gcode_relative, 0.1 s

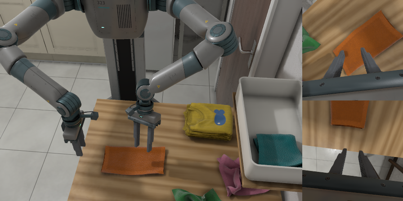R 682 -114 120, 5 0 -100, 100 -7 5, 37. L 655 140 104, 37 -5 -93, -50 -85 -15, 51. Base. Camera 1388 198 1184, -68 -2 -74, -2 100 -1

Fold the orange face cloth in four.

T1 G91 G1 X-2.4 Y-3.9 Z1.6 A0.0 B-0.5 C0.0 S37.4
T2 G91 G1 X-5.1 Y-3.7 Z-3.0 A-1.4 B-1.5 C2.9 S52.3
